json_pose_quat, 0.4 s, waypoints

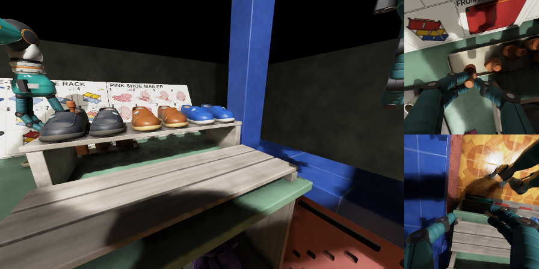R 377 -252 204, 0 1 -100, -68 74 1, 59, tips 0 -39 146, 12 37 147, -12 37 147. L 626 476 114, 7 3 -100, 25 -97 -1, 7, tips 0 11 144, 12 -14 146, -12 -12 146. Base. Head 0 15. Camera 190 0 203, 97 0 -26, 0 -100 0
{"right": {"position": [0.377, -0.252, 0.204], "rotation": [0.000, -0.364, 0.932, 0.004], "gripper": 0.059, "thumb": [0.000, -0.039, 0.146], "index": [0.012, 0.037, 0.147], "middle": [-0.012, 0.037, 0.147]}, "left": {"position": [0.626, 0.476, 0.114], "rotation": [0.012, -0.991, -0.126, -0.035], "gripper": 0.007, "thumb": [0.000, 0.011, 0.144], "index": [0.012, -0.014, 0.146], "middle": [-0.012, -0.012, 0.146]}, "base": [0.000, 0.000, 0.000], "head": [-0.001, 0.263]}

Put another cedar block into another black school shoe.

{"right": {"position": [0.376, -0.252, 0.204], "thumb": [0.000, -0.038, 0.146], "index": [0.012, 0.038, 0.147]}, "left": {"position": [0.625, 0.456, 0.221], "rotation": [0.012, -0.992, -0.124, -0.033], "gripper": 0.000, "thumb": [0.000, 0.004, 0.141], "index": [0.012, -0.006, 0.143], "middle": [-0.012, -0.006, 0.143]}}
